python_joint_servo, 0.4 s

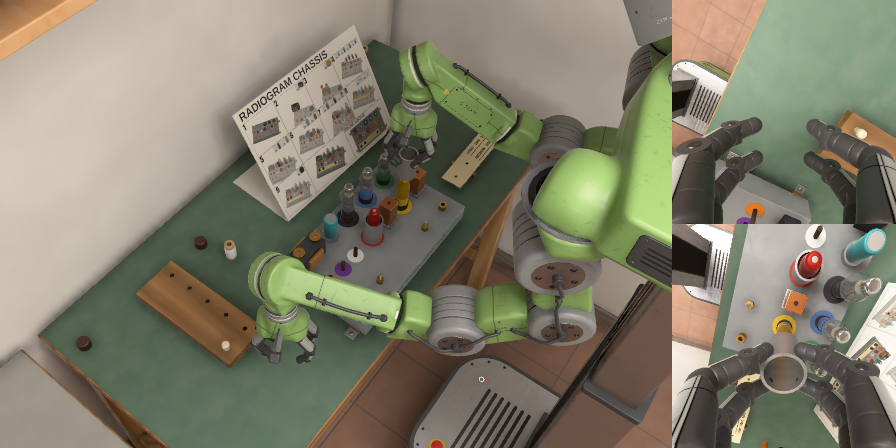R joints -16 -17 82 54 106 164 102, 471 -84 234, 0 0 -100, 94 33 0, 18, tips 19 -16 145, 18 17 145, -18 18 145, -18 -19 145. L joints 30 -17 64 64 123 144 -58, 424 396 145, -1 0 -100, 88 48 -1, 42, tips 18 29 147, 18 -29 147, -18 -29 146, -18 28 147. Torso joints 826. Base. Camera 11 806 1341, 35 -47 -81, -80 -60 1
right.servo_j([-0.280, -0.301, 1.431, 0.936, 1.850, 2.860, 1.789])
right.gripper.move(0.018)
right.move_thumb(0.019, -0.016, 0.145)
right.move_index(0.018, 0.017, 0.145)
right.move_middle(-0.018, 0.018, 0.145)
right.move_ring(-0.018, -0.019, 0.145)
left.servo_j([0.524, -0.296, 1.118, 1.110, 2.145, 2.515, -1.021])
left.gripper.move(0.042)
left.move_thumb(0.018, 0.029, 0.147)
left.move_index(0.018, -0.029, 0.147)
left.move_middle(-0.018, -0.029, 0.146)
left.move_ring(-0.018, 0.028, 0.147)
torso.move(0.826)
base.move(0.000, 0.000, 0.000)

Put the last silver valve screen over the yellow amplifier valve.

right.servo_j([-0.282, -0.285, 1.383, 0.966, 1.861, 2.848, 1.810])
right.gripper.move(0.003)
right.move_thumb(0.017, 0.003, 0.136)
right.move_index(0.022, -0.014, 0.129)
right.move_middle(-0.014, -0.014, 0.128)
right.move_ring(-0.014, 0.015, 0.126)
left.move_thumb(0.018, 0.030, 0.147)
left.move_middle(-0.018, -0.028, 0.147)
left.move_ring(-0.018, 0.029, 0.147)
